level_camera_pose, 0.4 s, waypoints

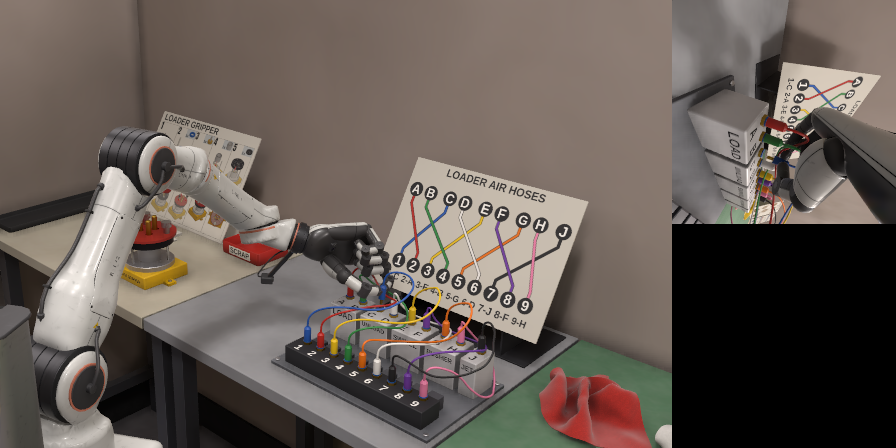R 117 757 1565, 70 39 -60, 65 0 76, 0, tips 24 52 155, 27 79 157, 10 64 88, -14 62 78, -32 60 71. Base. Camera 890, 1 36 93, 100 -2 0
R529689641570539440565500576000t500500500i500500500m500500500r500500500l500500500 B500500500

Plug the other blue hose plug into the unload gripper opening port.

R529692642570540440565500576001t501513494i502487493r499500499l501499501 B500500501
